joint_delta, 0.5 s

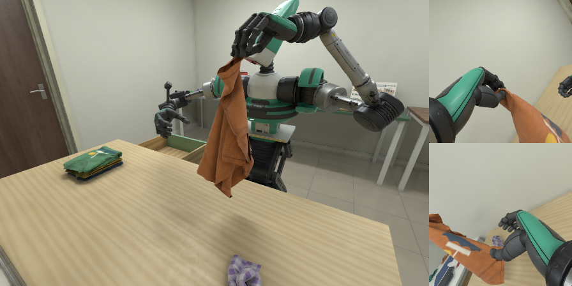R joints 43 69 -40 117 97 -13 62, 544 -132 1089, 15 98 -15, 99 -15 1, 59, tips 15 10 124, 21 84 125, 4 84 125, -13 84 121, -28 87 109. L joints 84 48 -36 110 73 -58 17, 546 93 1300, 52 -43 -73, -57 47 -68, 0, tips 16 -47 121, 22 -59 126, 4 -55 124, -12 -52 122, -28 -54 109. Torso joints 243. Base. Camera 1025 322 1286, -78 -50 -38, -53 85 -1

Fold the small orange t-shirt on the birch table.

R509498492502478500522501t500500500i500500500m500500500r500500500l500499500 L496505504500505502496500t501490495i499510496m500503498r500500500l500500500 B501445502
